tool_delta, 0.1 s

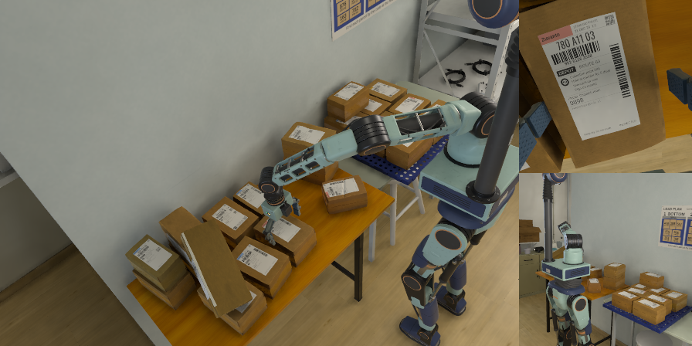R -99 1189 941, 6 100 7, 66 -10 74, 138. Base. Camera 2027, -11 68 72, 99 16 0

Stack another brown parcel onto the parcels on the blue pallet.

R500503503503500500500 B500500500
